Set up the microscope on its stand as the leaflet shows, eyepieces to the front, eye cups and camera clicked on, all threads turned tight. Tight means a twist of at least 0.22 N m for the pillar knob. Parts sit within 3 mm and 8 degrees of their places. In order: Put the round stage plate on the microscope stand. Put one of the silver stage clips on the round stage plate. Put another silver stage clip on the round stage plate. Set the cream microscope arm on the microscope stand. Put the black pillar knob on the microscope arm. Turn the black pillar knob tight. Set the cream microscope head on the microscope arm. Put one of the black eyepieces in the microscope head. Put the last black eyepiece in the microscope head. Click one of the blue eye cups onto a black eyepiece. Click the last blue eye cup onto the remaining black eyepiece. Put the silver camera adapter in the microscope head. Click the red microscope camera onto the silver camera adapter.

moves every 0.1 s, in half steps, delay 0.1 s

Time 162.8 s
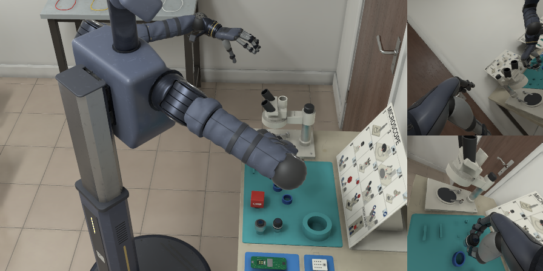C542 R553846604511599500570493571022t515527624i524565625m506564625r490542557l478541551e548769515 L530809709557576469437565543096t515512623i521394624m504394625r487393622l472396602e416786709

R439438564498498480500t503521493r500501499
R445436566498498480500
R448436566498500480500
R451436568499500479500e509542614
R456434572499500479500e504532623
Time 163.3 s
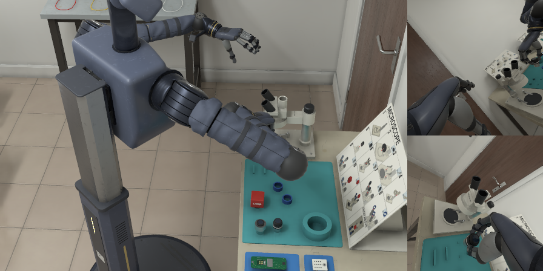C542 R540831620526596498568483572022t515527624i524565625m506564625r490543556l478542551e551780533 L530809709557576469437564543096t515512623i521394624m504394625r487393622l472396602e416786709

R459434575498500480500e498524628
R463434575498500480500e492514629
R472434577498500480500e489500624
R481434579499500482500e485486616
R489440581501500483500e497446610
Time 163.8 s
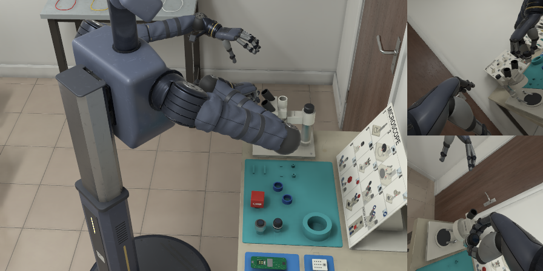C542 R531813640544590497563472572022t515527624i524565625m506564625r490543556l478542551e551785566 L530809709557576469437564543096t515512623i521394624m504394625r487393622l472396602e416786709

R500448577500500484500e507414600
R518464568498500486500e506428566
R530486552499500489500e501466531
R533510529e502492501
R528522510
